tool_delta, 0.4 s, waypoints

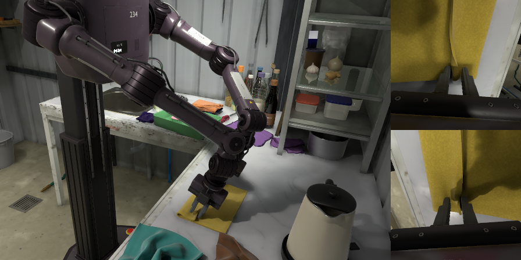R 36 650 781, -31 94 14, 86 34 -39, 20. L 120 649 962, -31 94 14, -86 -34 38, 20. Camera 676, 2 42 91, 100 -5 0

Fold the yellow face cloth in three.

R498537473464500500500 L504461473536500501500
